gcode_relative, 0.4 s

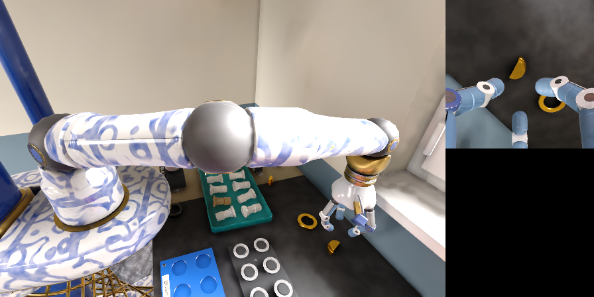R 656 -82 888, 0 1 -100, -53 85 1, 40, tips 0 -28 147, 24 14 146, -24 14 147. Base. Camera 323 -417 1354, 10 84 -53, 99 -13 -3

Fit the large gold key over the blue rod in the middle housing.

G91 G1 X2.5 Y-1.8 Z-24.1 A0.1 B0.1 C0.9 S39.6
